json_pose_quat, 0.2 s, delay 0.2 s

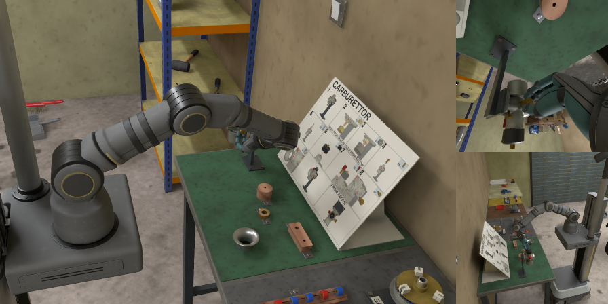R 526 254 158, 0 100 -1, -50 -1 -87, 9, tips 11 28 105, 21 48 105, 5 51 106. Base. Camera 89 -865 903, 27 78 -56, 95 -29 6
{"arm": {"position": [0.526, 0.254, 0.158], "rotation": [0.681, -0.686, 0.183, 0.182], "gripper": 0.009, "thumb": [0.011, 0.028, 0.105], "index": [0.021, 0.048, 0.105], "middle": [0.005, 0.051, 0.106]}, "base": [0.000, 0.000, 0.000]}

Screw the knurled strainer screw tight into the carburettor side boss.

{"arm": {"position": [0.524, 0.254, 0.158], "rotation": [0.681, -0.684, 0.184, 0.184], "gripper": 0.010, "thumb": [0.011, 0.027, 0.105], "index": [0.021, 0.049, 0.105]}}
